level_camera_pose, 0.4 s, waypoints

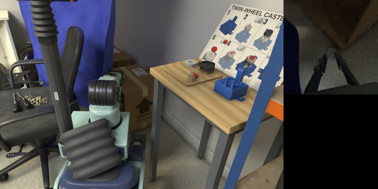R -175 1153 1347, -2 88 48, 100 1 3, 32. Base. Camera 1250, 1 52 85, 100 -2 0
R456788587498588548600501503032 B500500500

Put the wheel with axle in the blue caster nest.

R457801595498589546600500504032
